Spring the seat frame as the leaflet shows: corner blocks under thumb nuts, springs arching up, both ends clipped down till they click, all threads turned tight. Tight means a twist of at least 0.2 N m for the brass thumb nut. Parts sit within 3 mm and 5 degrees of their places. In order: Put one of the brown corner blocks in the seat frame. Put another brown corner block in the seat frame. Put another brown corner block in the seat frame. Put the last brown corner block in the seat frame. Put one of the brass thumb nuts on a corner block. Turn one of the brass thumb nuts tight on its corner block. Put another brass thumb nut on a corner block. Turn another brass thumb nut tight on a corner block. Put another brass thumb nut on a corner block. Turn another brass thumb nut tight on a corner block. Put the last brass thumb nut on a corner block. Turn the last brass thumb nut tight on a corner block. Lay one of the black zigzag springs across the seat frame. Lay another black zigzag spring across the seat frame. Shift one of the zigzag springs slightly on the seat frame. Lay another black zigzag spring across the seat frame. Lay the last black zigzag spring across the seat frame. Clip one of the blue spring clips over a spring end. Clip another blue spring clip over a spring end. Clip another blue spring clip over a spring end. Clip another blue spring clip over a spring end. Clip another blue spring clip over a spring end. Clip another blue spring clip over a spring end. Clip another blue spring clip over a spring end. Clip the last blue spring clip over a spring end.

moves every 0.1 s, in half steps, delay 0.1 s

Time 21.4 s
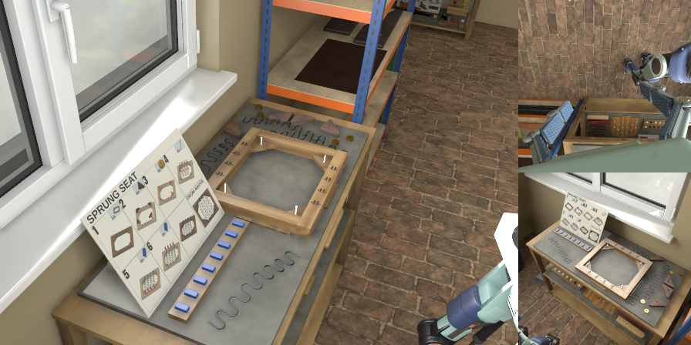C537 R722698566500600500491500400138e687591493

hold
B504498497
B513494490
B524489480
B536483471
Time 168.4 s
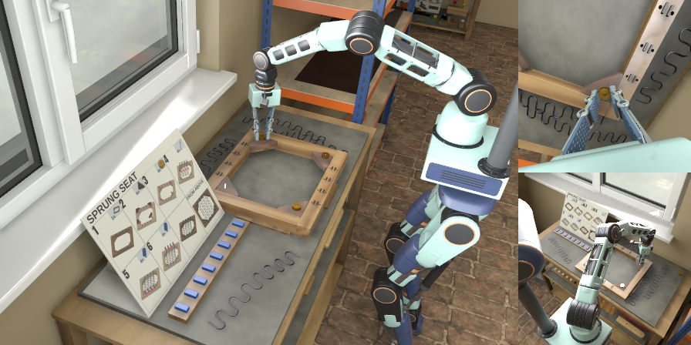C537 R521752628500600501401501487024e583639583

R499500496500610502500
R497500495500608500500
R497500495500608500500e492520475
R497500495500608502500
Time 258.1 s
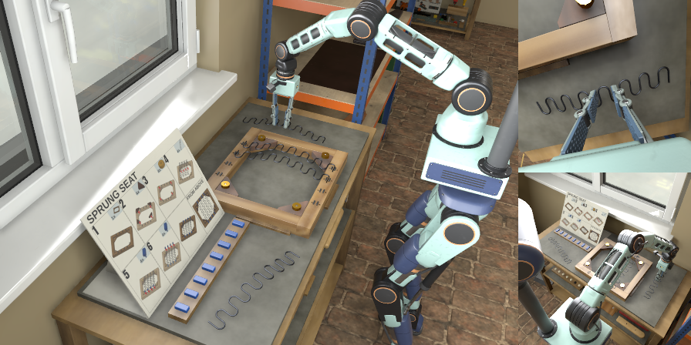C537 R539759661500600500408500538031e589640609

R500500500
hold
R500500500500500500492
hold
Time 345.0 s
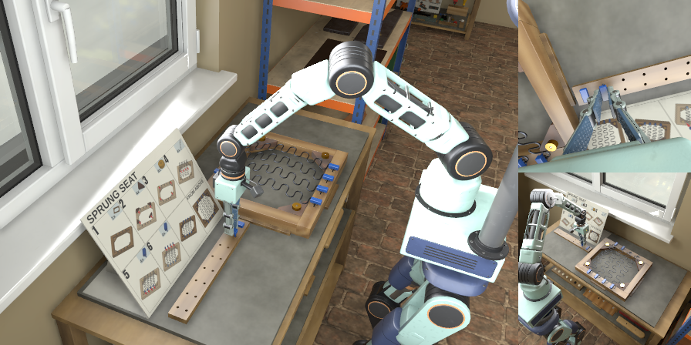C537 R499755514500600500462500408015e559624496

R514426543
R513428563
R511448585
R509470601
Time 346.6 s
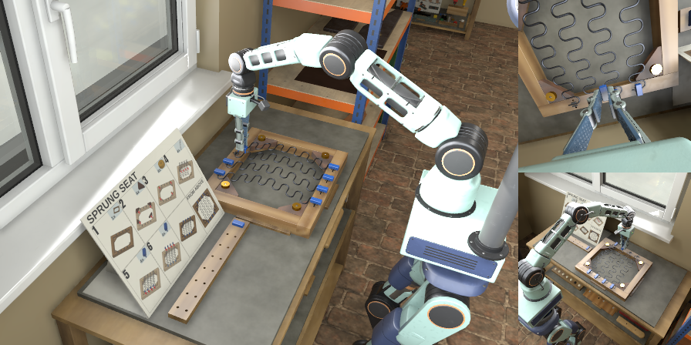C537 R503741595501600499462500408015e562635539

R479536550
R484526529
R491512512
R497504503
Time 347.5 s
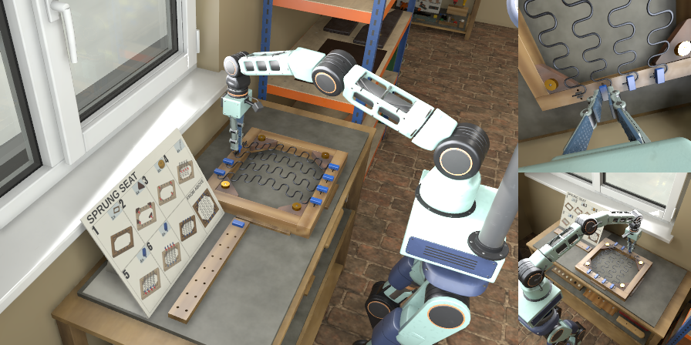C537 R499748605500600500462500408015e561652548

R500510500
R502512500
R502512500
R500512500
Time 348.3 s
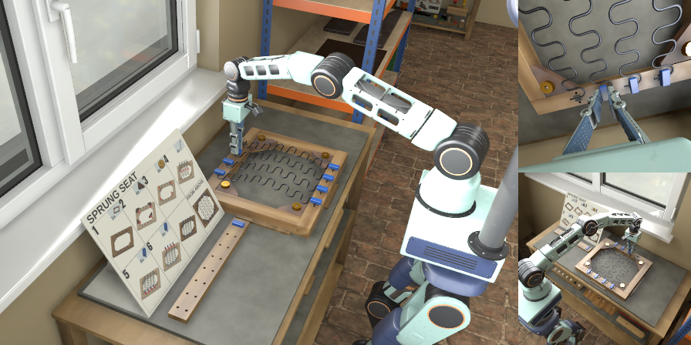C537 R499752605500600500462500408015e560654549

R500514500
R500518500
R500522500
R500528500
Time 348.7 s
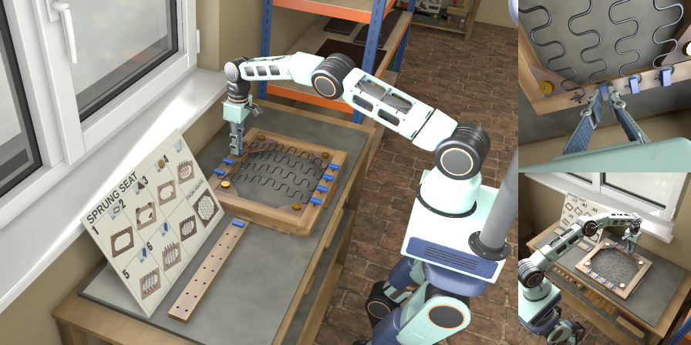C537 R499753605500600500462500408015e560655549

R500528498
hold
R498504500
hold
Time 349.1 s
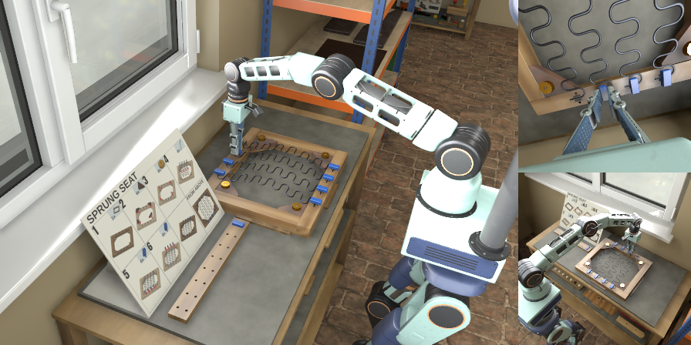C537 R499753605500600500462500408015e560656549

hold
hold
hold
hold
R500500500
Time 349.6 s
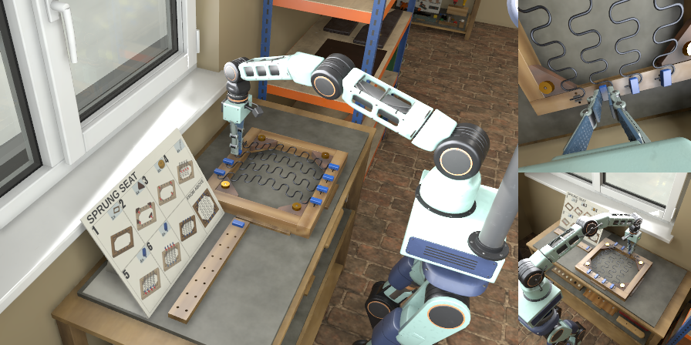C537 R499753605500600500462500408015e560655549

hold
hold
hold
R500500500500500500510
R500500500500500500509
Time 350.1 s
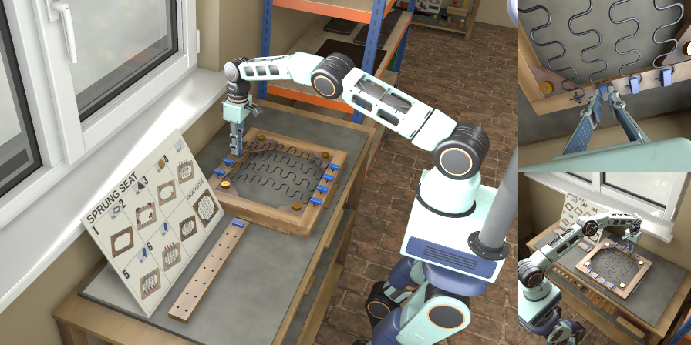C537 R499753605500600500462500408015e560655549

hold
hold
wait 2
R500490498
R504478491
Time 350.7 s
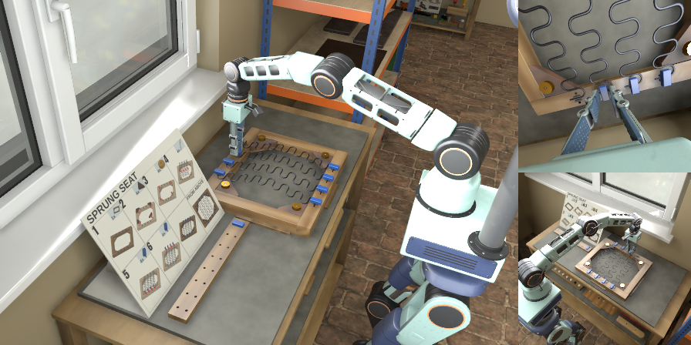C537 R499753605500600500462500408024e560654549

R516464471
R525456449500500500505
R529460427501500502500
R525470409501500502500
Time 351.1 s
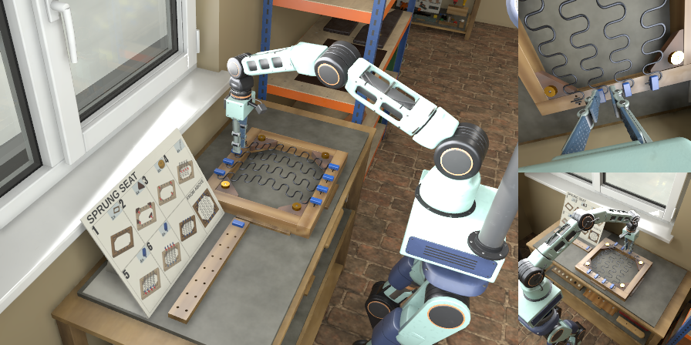C537 R502746599500600500462500408026e562642544

R517482401501500504500
R511494400501500504500
R510500397501500504500
R507500399502500507500
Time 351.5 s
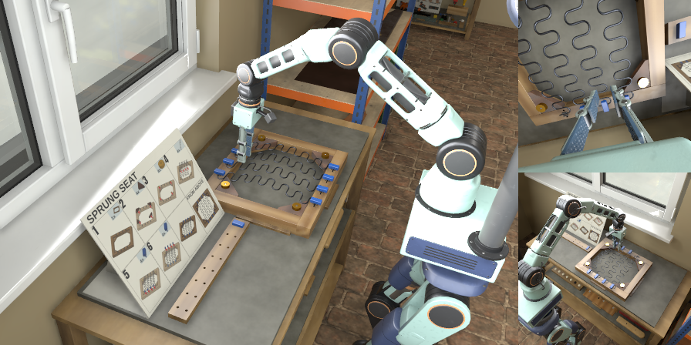C537 R506741578495600502462500408029e566623529

R507500401502500507500
R507500401503500505500
R505502398503500505500
R503504398500500506500
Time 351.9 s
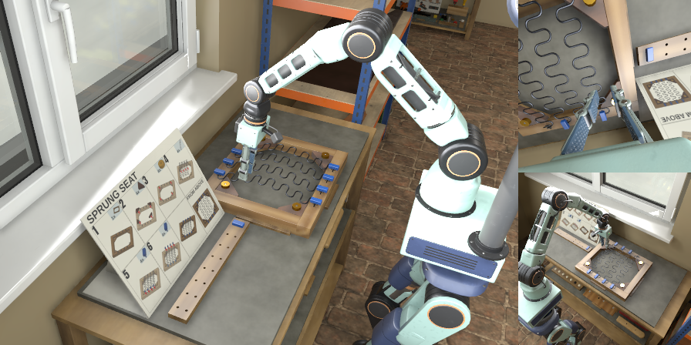C537 R508741556490599505462500408029e570613516

R503512400500500506500
R498522404501500504500
R491536415501500504500e486510449
R488544433e477522459
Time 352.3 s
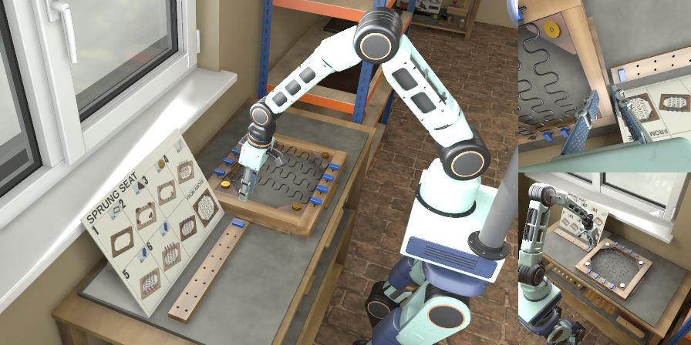C537 R508744534485599506462500408029e572609505

R488540458e479522478
R489528477
R496514491
R499504498
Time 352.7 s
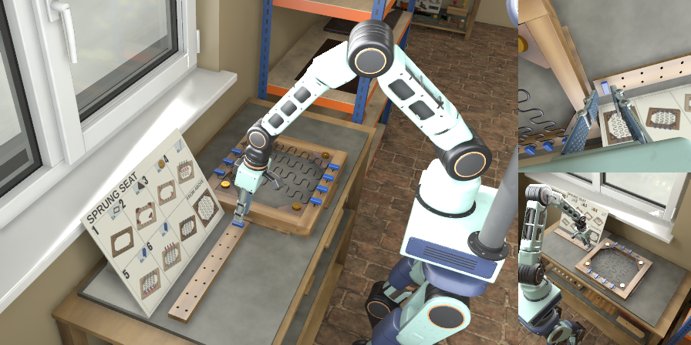C537 R506752524484599507462500408029e568614498

hold
hold
R498508501
R495516503
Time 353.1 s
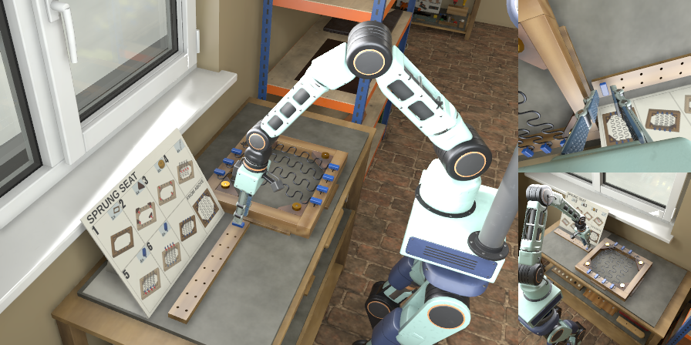C537 R506753523484599506462500408029e567614499

R495524505
R495524503
R498522501502498500500
R498516501
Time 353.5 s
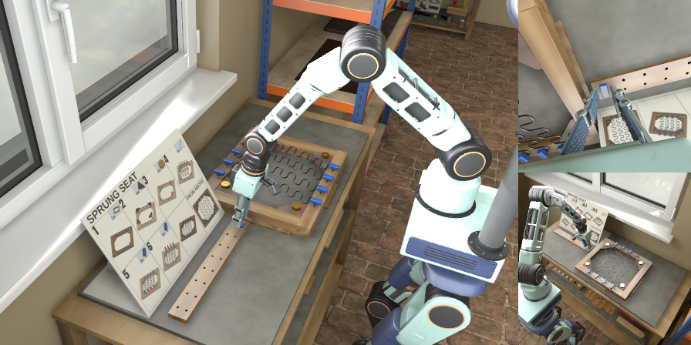C537 R505757524484599506462500408029e564617500

R498508501
hold
R500500500
R500500498500500500479
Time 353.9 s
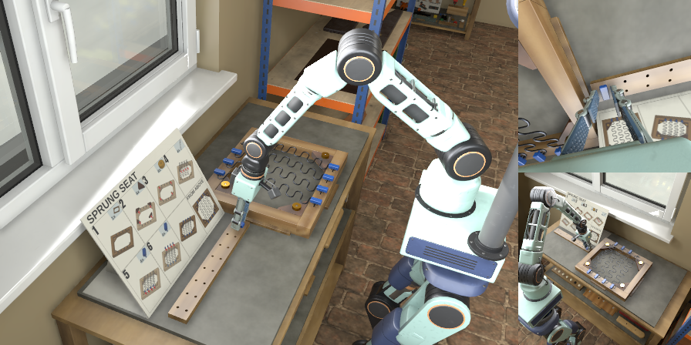C537 R504759524484598507463500407029e563619500

hold
R500500500
hold
hold
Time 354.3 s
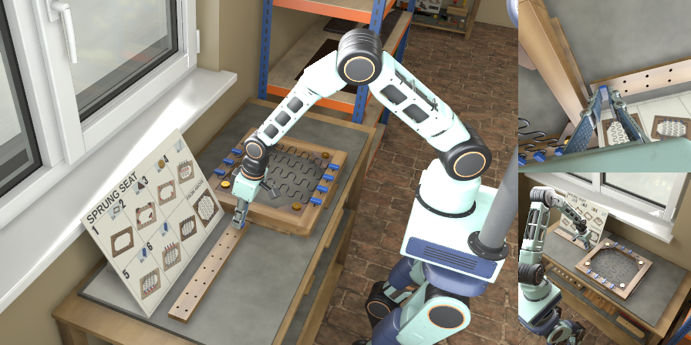C537 R504759524484598507463500407015e563619500

hold
hold
hold
R500488500
R501472502
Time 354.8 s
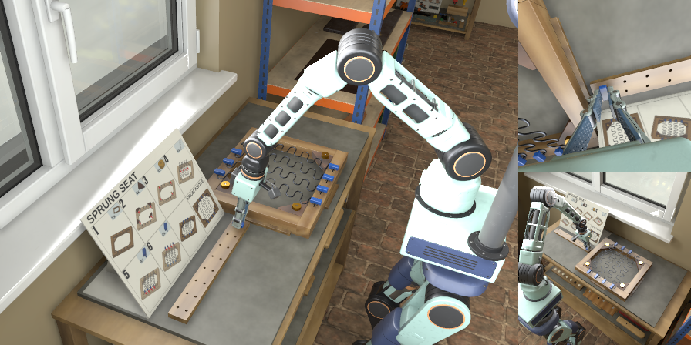C537 R504759524484598507463500407015e563619500

R504452509
R507438520
R513428536
R515428553
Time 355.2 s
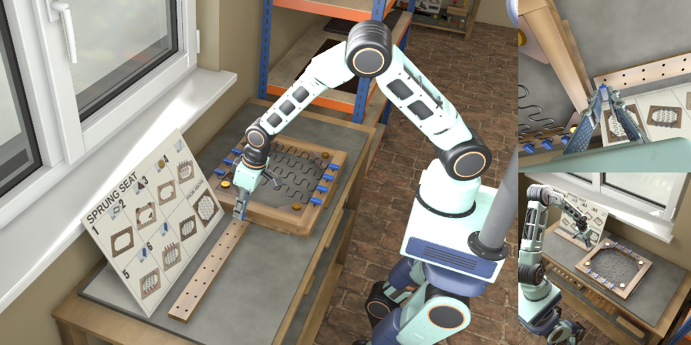C537 R505750526484598507463500407015e568613500

R512444573
R510464591
R508484599500502500500
R507494601
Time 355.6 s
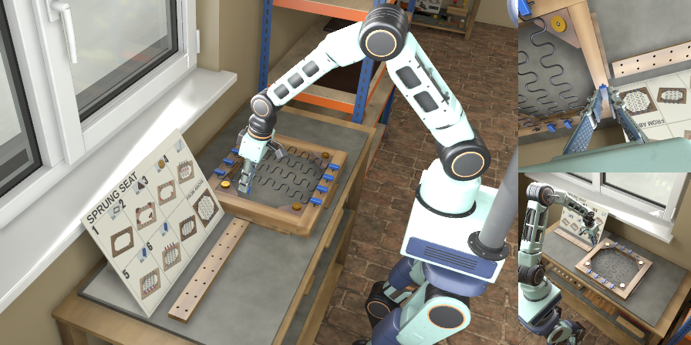C537 R508737542484598507463500407015e575607507

R509500601
R507500603
R507500601
R507500601
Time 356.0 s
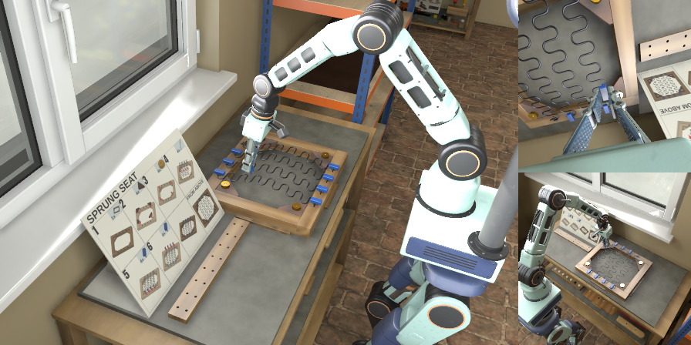C537 R509737564484599507462500408015e574610520

R509500603
R507500603
R505502602e492536554
R503506600e491542553
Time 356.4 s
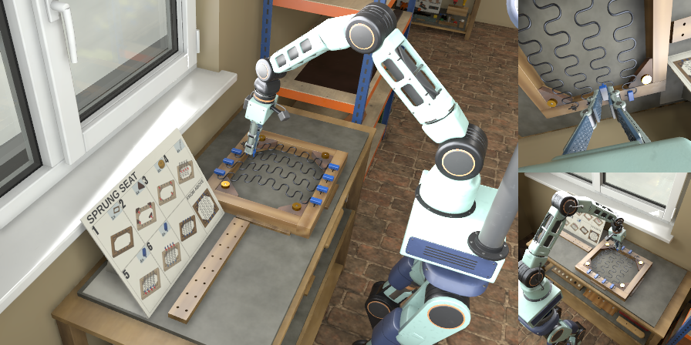C537 R511737590484599506462500408015e573618536

R497516600
R490528596
R481538582
R479542567
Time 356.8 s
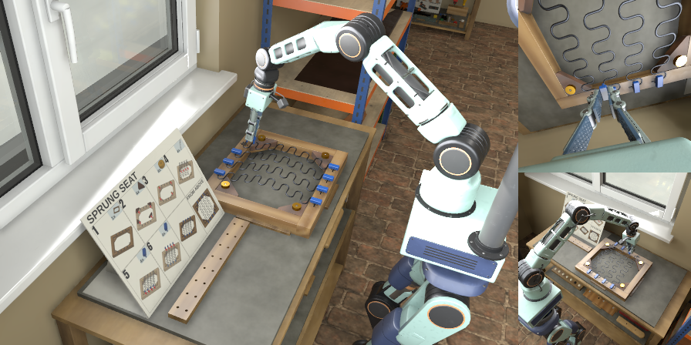C537 R510741611484599506462500408015e571633549

R480534545
R485522527
R491510510
hold
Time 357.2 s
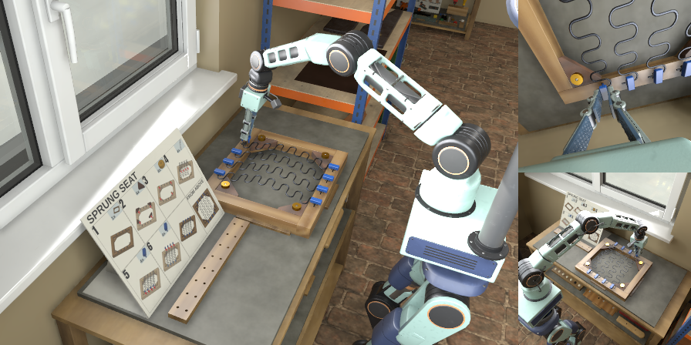C537 R506747620484599506462500408015e569641554

hold
hold
R500500500
R500504502
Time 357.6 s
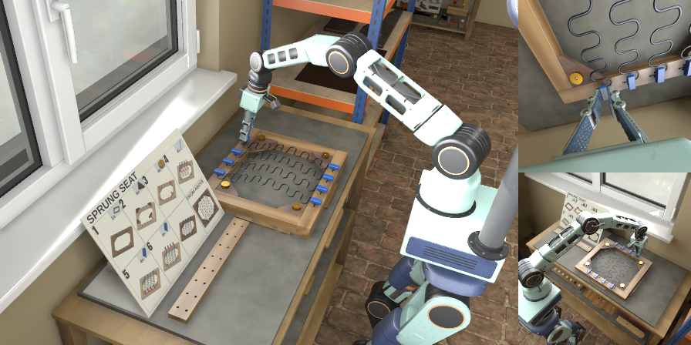C537 R506748620484598507462500408015e569642554

R498510501498500500500
R498512500
R498512500
R500510500
